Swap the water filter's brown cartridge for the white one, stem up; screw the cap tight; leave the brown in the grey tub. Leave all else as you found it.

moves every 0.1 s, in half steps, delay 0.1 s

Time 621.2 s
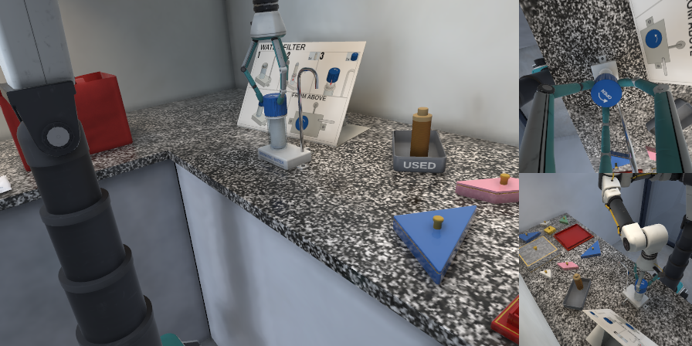C524 R505554481500600500598500478051t500470698i529516699m472517699e531459398

R498498499500632500500i457480483
R498498499500632500500e499490502
R498498499500632500500
R498498499502632499500
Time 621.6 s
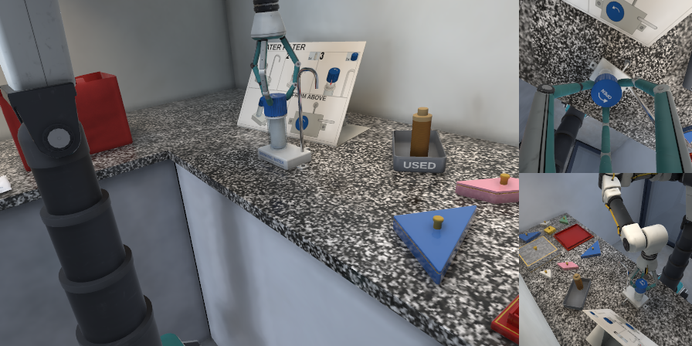C524 R505554481500600500557500418051t500470698i529516699m472517699e531458399

R497498497502632499500
R497496497502632499500
R497498497500632500500
R495498497500632500500
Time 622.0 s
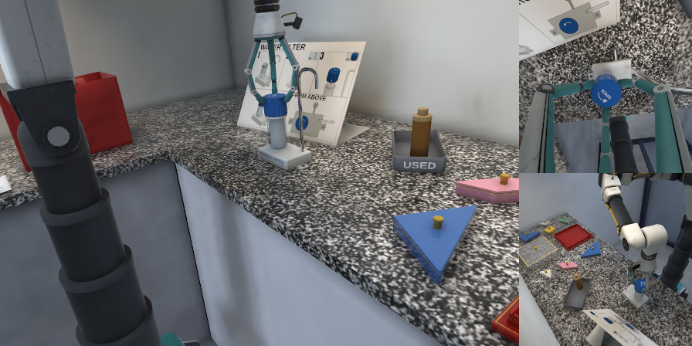C524 R506554481500600500485500401051t500470698i529516699m471517699e531457399

R495498497500632500500e497490505
R495496497500632500500
R493496498500632500500
R494498500500628500500i458481483m540478484
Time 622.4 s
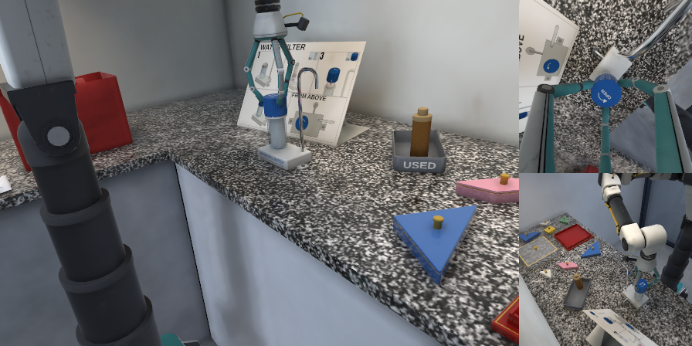C524 R506554481500600500422500438051t500470698i528516699m471517699e530455399

R494498500500620500500
R494496500500606500500
R494496500500592500500
R494496500499578498500i457483484m539476485
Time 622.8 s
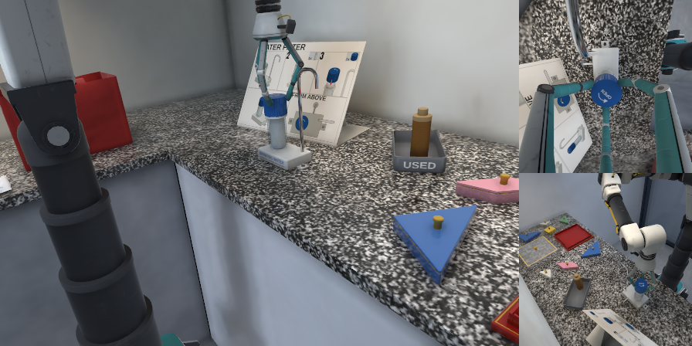C524 R506554480500600500400500495051t500470698i529515699m472518699e530454399

R494496500499566498500e497492505
R492496500500554500500i455486483m537474485
R491496499500546500500i452490483m533470485
R491496499500534500500i449494483m529466486
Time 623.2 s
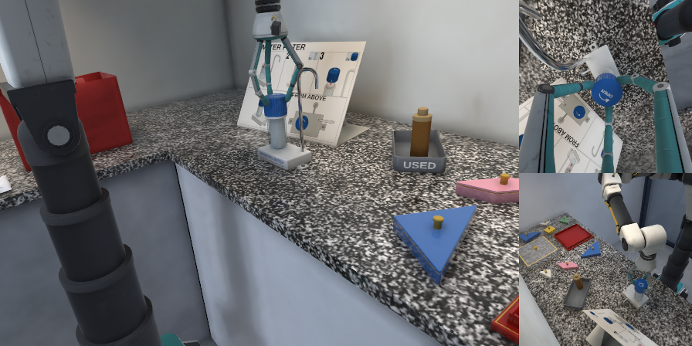C524 R506554481500600500408500540052t500470698i533510699m477523699e530453400

R491496499500522500500t501528492i448497483m527463486
Rt501528492i447499483m526459486
Rt501528492i448502483m527457485
Rt501528492i448502483m527456484
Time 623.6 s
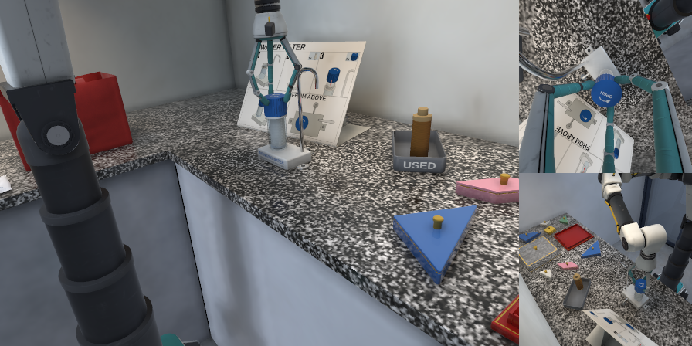C524 R506554480500600500414500551051t500471698i531508698m477526699e530453400

Rt501528491i448503482m526454483
Rt501521494i459498487m525467488
R495496504500506500500t500508499i487499498m508489498
Rt500499500i501500500m500501500
Ri501501500m499501500
R495496504500502500500t500499500i501502500m498501500
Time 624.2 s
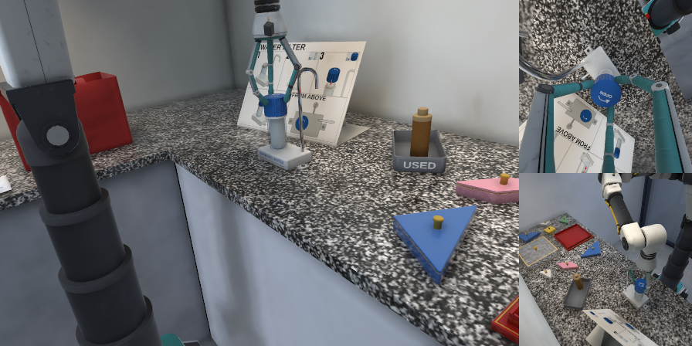C524 R506554480500600500415500552054t500469698i532507699m476526699e530452400

R496496501500502500500t500499500i501502500m497501500
R496496501t500496500i504505500m494501500
Rt500491500i505509500m491498500
R496490499t500491501i503509501m492496501
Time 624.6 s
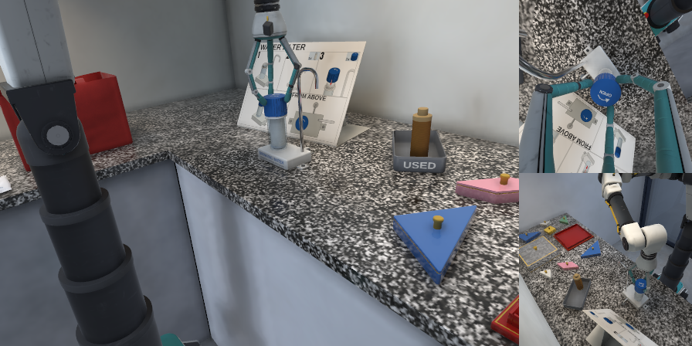C524 R506554480500600500416500553060t500465699i534510699m473528699e530452400

R498468499500498500500t500495501i501507501m494495501
R495438497501498498500m497497500
R491404492514494491500t500501500i499502500
R486380483528490483500m499499500e507420427
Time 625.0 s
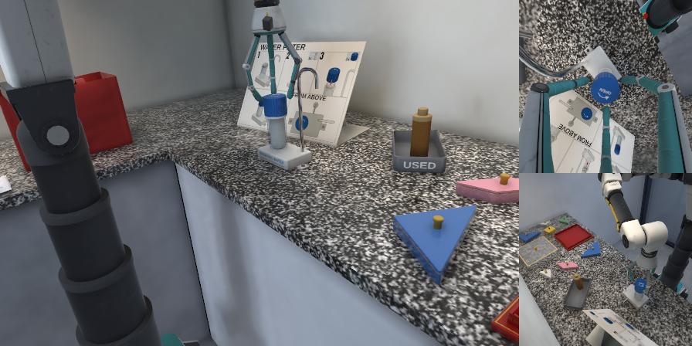C524 R506550480500600500415500553072t500457699i537520700m464522700e530450399

R479380467546484471500
R470390451555482462500
R460418437552482465500
R455442434542486472500
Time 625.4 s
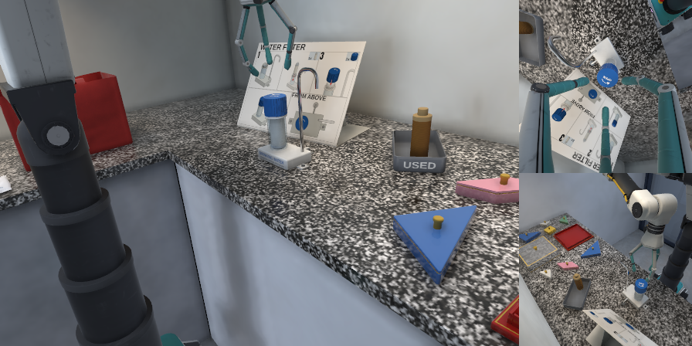C524 R505531477513597522412502547072t500457699i537521700m463521700e531436384

R466468452524490484500
R480486475
R489494493503498497500
hold
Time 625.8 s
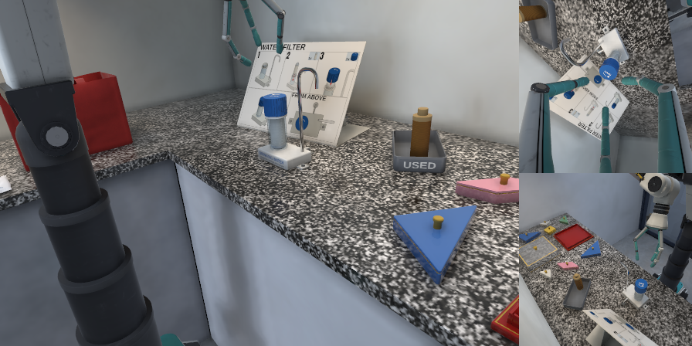C524 R500523470523588541409504542072t500457699i537521700m463521700e531431371

hold
hold
hold
hold
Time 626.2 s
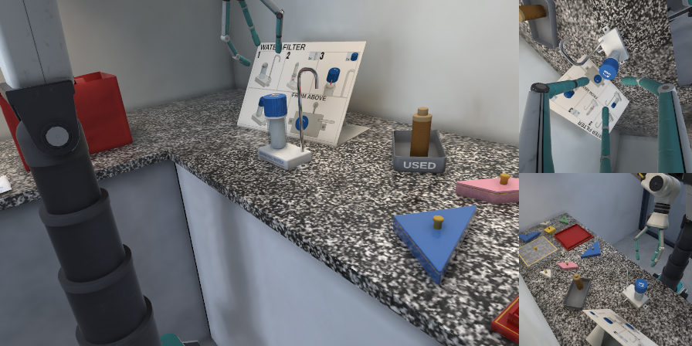C524 R500523470523588541409504542072t500457699i537521700m463521700e531431372

hold
hold
hold
hold
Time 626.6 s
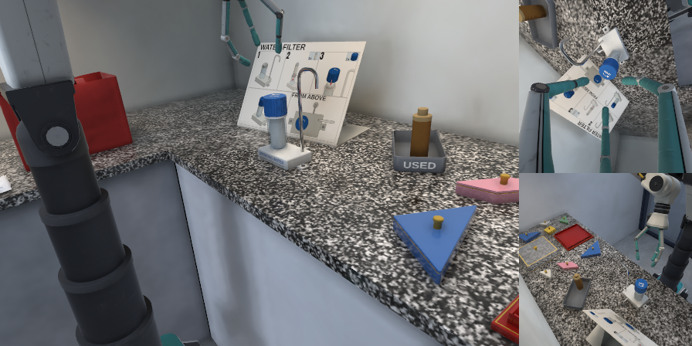C524 R500523470523588541409504542072t500457699i537521700m463521700e531431372

hold
hold
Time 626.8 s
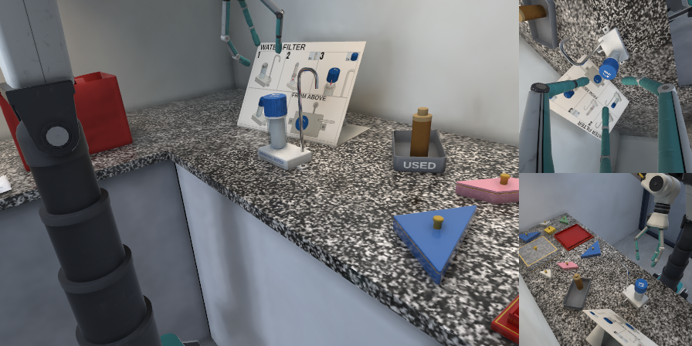C524 R500523470523588541409504542072t500457699i537521700m463521700e531431371

hold
hold
hold
hold
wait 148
done
